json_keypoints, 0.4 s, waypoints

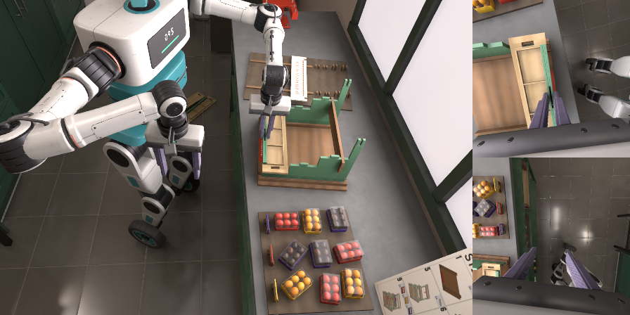R 351 -320 1071, 0 0 -100, -95 -31 0, 76. L 471 41 912, 0 0 -100, -93 -36 0, 14. Base. Camera 673 -752 1816, -22 57 -79, 91 40 4
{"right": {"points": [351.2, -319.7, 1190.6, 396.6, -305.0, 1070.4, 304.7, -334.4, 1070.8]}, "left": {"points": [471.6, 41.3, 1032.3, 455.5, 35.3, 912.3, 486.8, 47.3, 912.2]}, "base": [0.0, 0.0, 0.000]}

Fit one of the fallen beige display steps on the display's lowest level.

{"right": {"points": [351.3, -319.6, 1190.6, 396.7, -304.9, 1070.4, 304.8, -334.4, 1070.8]}, "left": {"points": [473.9, 42.0, 1016.1, 464.5, 38.5, 896.1, 483.1, 45.7, 896.1]}}
